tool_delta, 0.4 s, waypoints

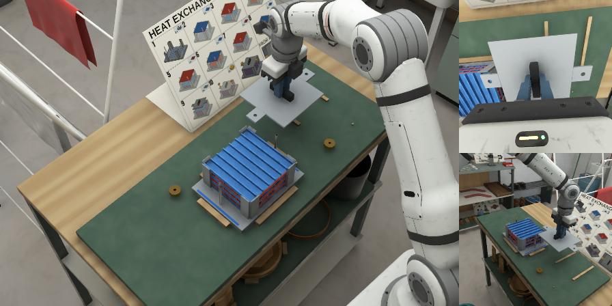R 118 1042 970, 0 100 1, 70 -1 71, 16. Base. Camera 2047, -1 80 60, 100 1 0

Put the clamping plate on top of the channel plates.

R450362497500500500491 B500500500
